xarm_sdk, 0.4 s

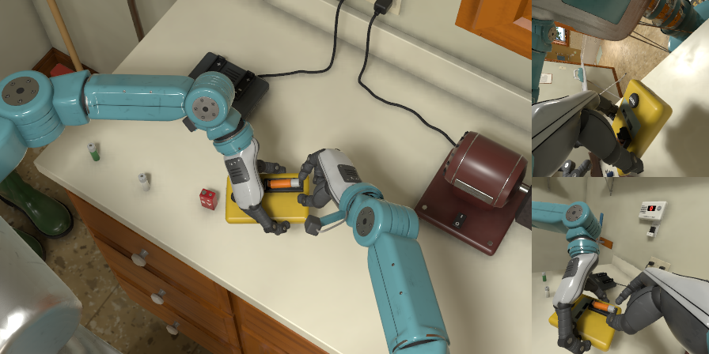R 523 -151 191, -13 50 -85, 85 51 17, 11, tips 16 28 124, 15 65 125, 6 43 74. L 507 -111 129, 41 -42 -81, 84 53 14, 83, tips 13 3 125, 21 -98 126, 4 -92 126. Camera 38 -444 1308, 37 28 -89, 55 -83 -3
right.set_servo_cartesian([523.3, -151.1, 191.4, 168.9, -29.6, 126.5])
right.set_gripper_position(101)
right.move_thumb(15.6, 27.8, 124.1)
right.move_index(15.2, 65.1, 125.3)
right.move_middle(6.1, 43.3, 74.5)
left.set_servo_cartesian([506.6, -110.8, 128.5, 170.0, 34.7, 116.7])
left.set_gripper_position(735)
left.move_thumb(12.7, 2.9, 124.5)
left.move_index(21.3, -98.3, 126.5)
left.move_middle(3.9, -92.0, 125.6)

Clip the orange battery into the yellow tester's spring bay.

right.set_servo_cartesian([525.4, -156.5, 195.1, 168.9, -29.6, 126.5])
right.move_thumb(15.6, 27.9, 124.9)
right.move_index(15.2, 66.0, 125.0)
right.move_middle(5.7, 43.7, 73.9)
left.set_servo_cartesian([506.2, -110.5, 128.5, 170.0, 34.6, 116.7])
left.set_gripper_position(600)
left.move_thumb(16.1, -35.3, 123.5)
left.move_index(20.0, -83.4, 128.5)
left.move_middle(4.2, -82.5, 124.3)
